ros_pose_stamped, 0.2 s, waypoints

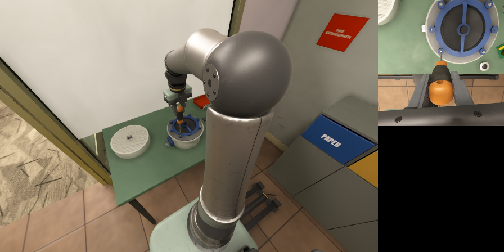R 448 -97 300, 1 0 -100, 8 -100 0, 31. Base. Camera 2 110 723, 59 -34 -73, -50 -86 0
pose: {position: {x: 0.4478, y: -0.0974, z: 0.2995}, orientation: {x: 0.999, y: 0.042, z: 0.004, w: 0.002}}
gripper: {position: 0.0309}
base: {forward: 0.0000, left: 0.0000, turn_left: 0.000}

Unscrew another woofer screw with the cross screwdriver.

pose: {position: {x: 0.4485, y: -0.0966, z: 0.2995}, orientation: {x: 0.977, y: -0.215, z: 0.001, w: 0.002}}
gripper: {position: 0.0212}
